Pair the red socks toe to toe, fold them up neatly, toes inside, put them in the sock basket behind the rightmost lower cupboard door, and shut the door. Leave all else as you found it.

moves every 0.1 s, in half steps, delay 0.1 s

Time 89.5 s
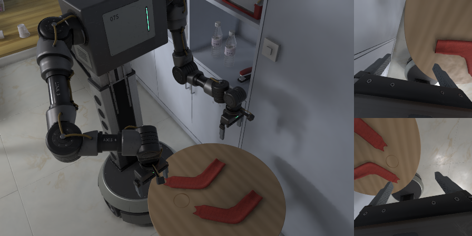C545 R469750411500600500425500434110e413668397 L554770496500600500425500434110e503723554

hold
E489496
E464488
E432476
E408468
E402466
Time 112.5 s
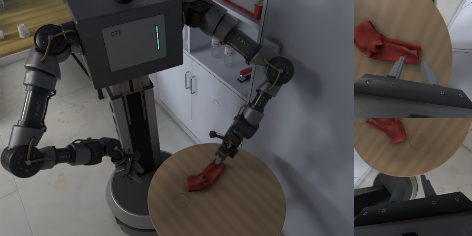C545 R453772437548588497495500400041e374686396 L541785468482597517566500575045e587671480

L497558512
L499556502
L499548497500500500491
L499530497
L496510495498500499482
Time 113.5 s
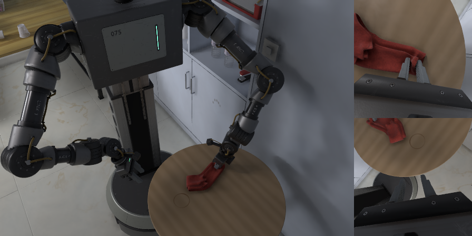C545 R453772437548588497495500400041e374686396 L538798468480597515563501577011e581681481

L497508498
L496508495503500499495
L494510494
L496510495
hold
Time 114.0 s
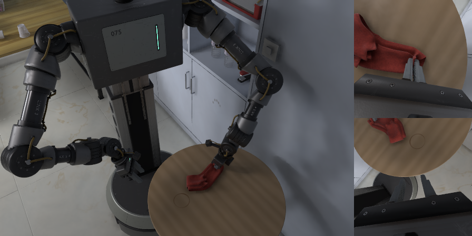C545 R453771437548588497495500400041e374686396 L538798467481597516563500577004e580681480

hold
hold
L492478493500506500500
L484448483500512500500e511466478
L478436475500514500500e506458466
L471438471500514500500e498462461
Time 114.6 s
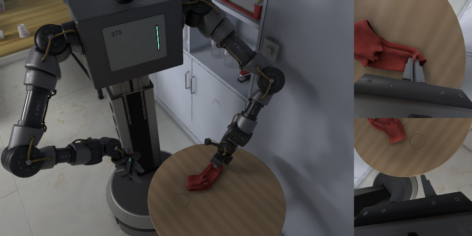C545 R454772437548588497495500400041e373686396 L536793465482597517567500575004e581678477

L463446464500512500500e486470457
L459454456500512500500
L456468450502514501500
L452482448502516501500
L452502448500516500500
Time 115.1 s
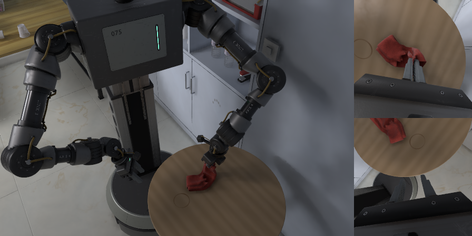C545 R453771437548588497495500400041e374686396 L525779453484597519576500565004e573671463

L454522453500516500500
L463544464500518500500
L475554476498516499514
L483536482498510499500
L484510488498504499531
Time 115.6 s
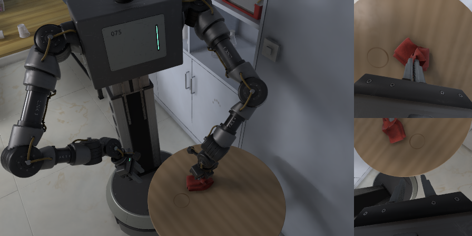C545 R453772437548588497495500400041e374686396 L515787444487597522584500554004e559676455

L486498489
L486496492
hold
hold
L500500500
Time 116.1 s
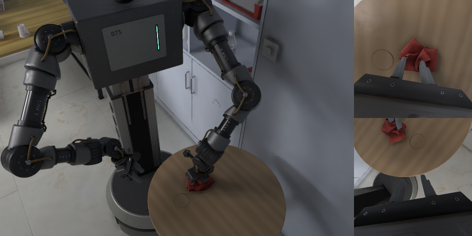C545 R453771437548588497495500400041e374686396 L512788441487597521585500552035e555677453

hold
hold
L485502491500500500497
L469504481500500500490
L461504476
L459500475
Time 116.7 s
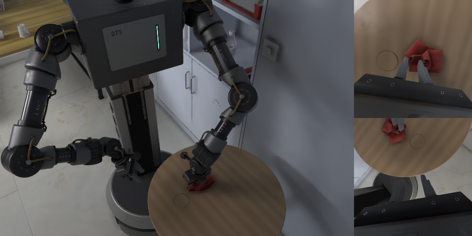C545 R453771437548588497495500400041e374686396 L508789439487597521585500552025e552678452

L466486479
L474472484500500500513
L486456489e504470481
L495448497500496500523e522464487
L505456503501480503500
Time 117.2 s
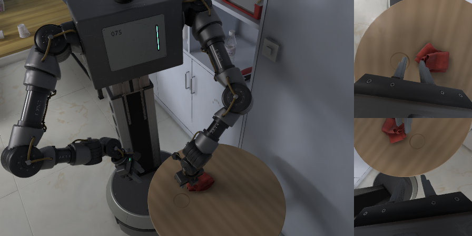C545 R453772437548588497495500400041e374686396 L500781434487597521585500552039e546675447

L510472511502462504512
L517486515502450504500
L518492516502444504510
L520496517501442505500
L520500517500442504511
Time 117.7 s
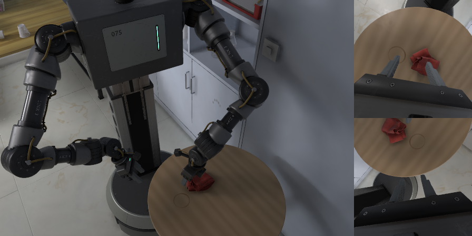C545 R453771437548588497495500400041e374686396 L504776437477596515557501582069e560674454

L522500518501444503500
L521500515501444505510
L523500516501442505500e546510558
L523500516501442505510
L524500514500444504500
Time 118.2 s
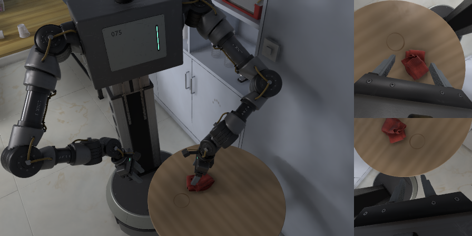C545 R453771437548588497495500400041e374686396 L510776442469595501507501600096e574678470

L525500517501444503511
L526500516502442504500
L524500514501446505500
L515500509501466503500
hold
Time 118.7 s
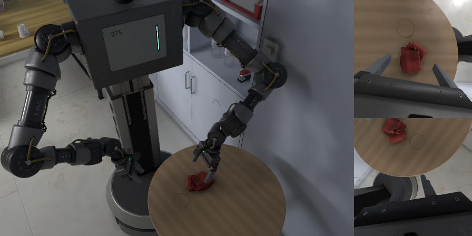C545 R453772437548588497495500400041e373686396 L516776446469594486457500590110e583682487

hold
hold
hold
L496528502500496500500
L492554502500492500500
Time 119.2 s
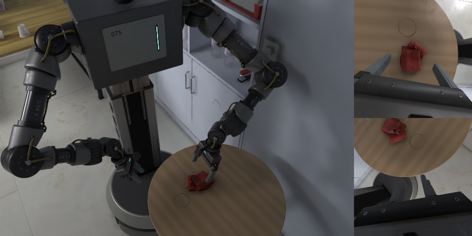C545 R453772437548588497495500400041e374686396 L516776445469594485455500589110e584682488

L490564501500492500500
L493564500498492499500e473532502
L495558501498492499500
L496552502500494500500
L497546501
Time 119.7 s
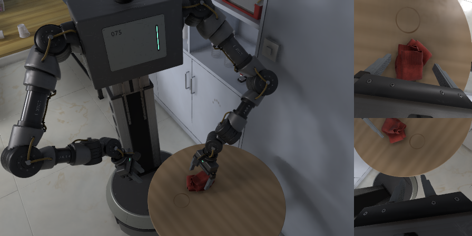C545 R453772437548588497495500400041e374686396 L514793446471594483449500586110e577691489

L500540500500498500460
L498522499500500500460
L498508499500500500460
L497508498
L495508501500500500460
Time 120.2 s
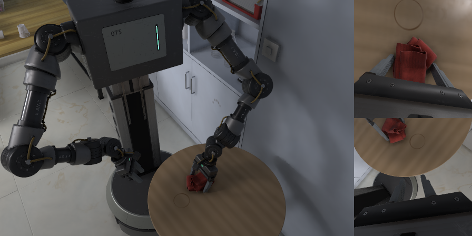C545 R453771437548588497495500400041e374686396 L514799445471594482448500585088e573695489

L494508499500500500460
L494508499500500500460
L493508496499500502460
L493508496499500502460
hold
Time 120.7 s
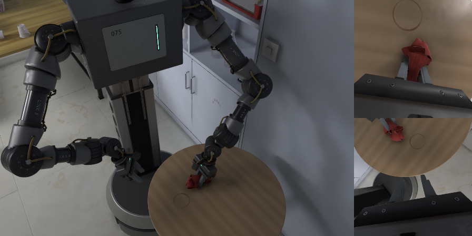C545 R453772437548588497495500400041e374686396 L514799445471594482448500585017e573695489

hold
hold
L496476500
L497444501
L504424498
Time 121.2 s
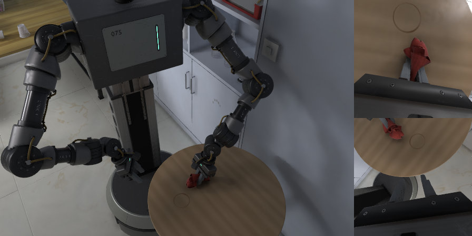C545 R453772437548588497495500400041e374686396 L513795445471594482448500585013e574694489

L504422500e535458493
L503424502
L503424502
L502424501
L504430500
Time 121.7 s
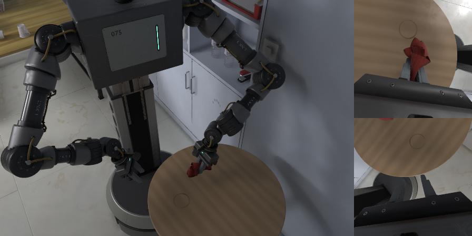C545 R453771437548588497495500400041e373686396 L514774446471594482448500585013e583684489

L502456501
hold
hold
hold
hold
L496500500
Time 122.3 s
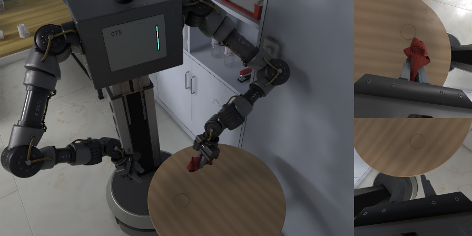C545 R453771437548588497495500400041e374686396 L514767446471594482448500585013e586680488

L484500500
L467500496499498502500
L449500495498496503500
L432498492496496507500e467536489
L415494490493494508500e456548492
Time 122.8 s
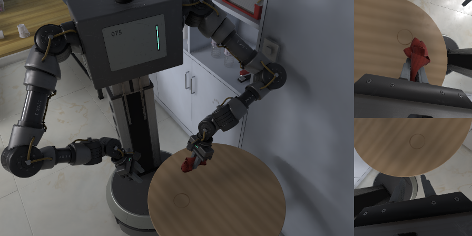C545 R453772437548588497495500400041e374686396 L506767445469593481446500584013e582682486

L402490488492490509500e444554492
L394482482491484511500e435560496
L397476477490480513500e432564508
L409472477490476513500e433566522
L427470477488474512500e436564536
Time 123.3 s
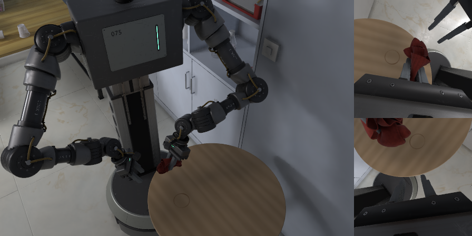C545 R453772437548588497495500400041e374686396 L479763441463588470436500577013e567697485

L448472478488472509500e442560554
L463474480489472510500e444558569
L474476482489472510500e448552578
L486478485489474507500e455544578
L496482488491476504500e462532571
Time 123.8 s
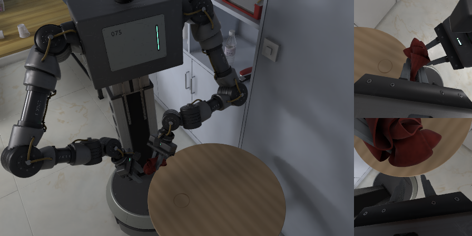C545 R453772437548588497495500400041e374686396 L467756435465581453419499559013e552713499

L503486490491480504500e470524561
L507488492491482504500e473516552
L509488494492482502500e472514546
L510488495492482502500e466514545
L515488495492482502500e458516547
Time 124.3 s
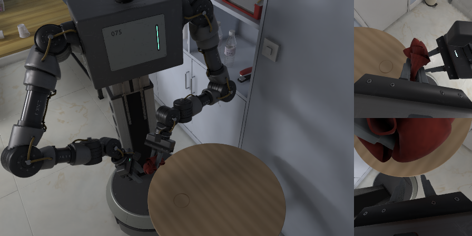C545 R453771437548588497495500400041e374686396 L468752434471577443410500545012e542719515

L519488495492480502500e444516555
L527488498489478503500e424516568
L535488500487474502500e406512581
L547488507487468502500e398504588
L560490513486464501500e399492593
